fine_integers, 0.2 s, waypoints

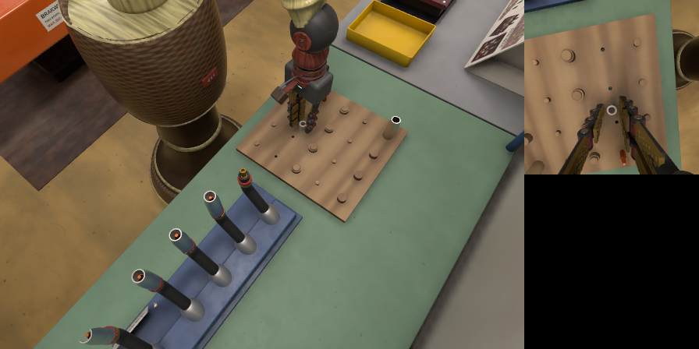R 500 4 28, -1 0 -100, -98 19 0, 27. Camera 719 -423 711, -29 33 -90, 82 58 -5
49958,391,2796,19936,-24204,-20,2685

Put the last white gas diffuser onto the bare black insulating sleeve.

49962,417,2644,19951,-24224,14,2688
